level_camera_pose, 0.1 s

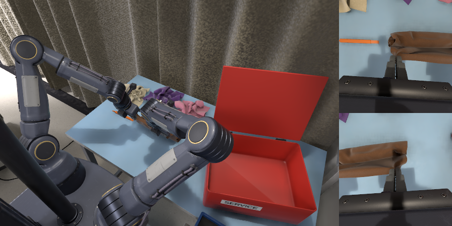R -20 766 615, 19 94 27, 83 0 -56, 2. L -173 763 714, 18 95 27, 83 0 -56, 2. Base. Camera 868, 0 72 70, 100 0 0
R495692404519594527583500444002 L457691429518595527583500444002 B500500500

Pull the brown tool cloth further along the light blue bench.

R496687406523591534583500444000 L458687430523591534583500444000
